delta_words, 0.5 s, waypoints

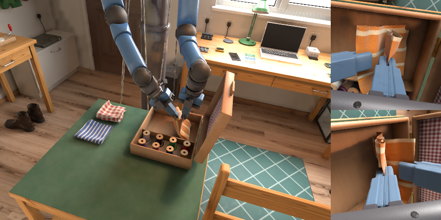R 91 597 728, 68 71 -17, 70 -70 -14, 2. L 130 585 716, -12 99 7, 93 13 -33, 2. Base. Camera 1465, 5 62 79, 100 -8 0

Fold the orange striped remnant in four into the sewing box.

R left 27 down 22 away 7 tipaway 0 open 2 L left 26 down 24 away 7 tipaway 1 tipleft 4 open 2 B500500500
